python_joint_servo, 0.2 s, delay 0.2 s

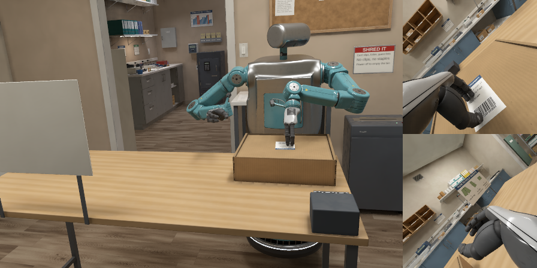R joints 1 55 -18 142 -34 -54 166, 493 -261 203, 83 56 0, 56 -83 0, 30, tips 15 24 124, 21 69 126, 4 69 125. L joints 81 18 -74 104 35 -97 77, 543 28 111, 5 0 -100, -100 -4 -5, 39, tips 15 -17 124, 21 -71 125, 4 -71 125. Torso joints 255. Base. Camera 1922 23 536, -93 -25 -27, -24 97 -7
right.servo_j([0.019, 0.965, -0.317, 2.478, -0.592, -0.951, 2.894])
right.gripper.move(0.030)
right.move_thumb(0.015, 0.024, 0.124)
right.move_index(0.021, 0.069, 0.126)
right.move_middle(0.004, 0.069, 0.125)
left.servo_j([1.407, 0.307, -1.291, 1.813, 0.602, -1.685, 1.338])
left.gripper.move(0.039)
left.move_thumb(0.015, -0.017, 0.124)
left.move_index(0.021, -0.071, 0.125)
left.move_middle(0.004, -0.071, 0.125)
torso.move(0.255)
base.move(0.000, 0.000, 0.000)

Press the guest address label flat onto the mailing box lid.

right.servo_j([0.020, 0.965, -0.317, 2.477, -0.590, -0.951, 2.894])
right.move_index(0.021, 0.068, 0.126)
right.move_middle(0.004, 0.068, 0.125)
left.servo_j([1.407, 0.303, -1.287, 1.775, 0.606, -1.658, 1.316])
left.gripper.move(0.060)
left.move_thumb(0.015, -0.003, 0.123)
left.move_index(0.021, -0.082, 0.125)
left.move_middle(0.004, -0.082, 0.125)
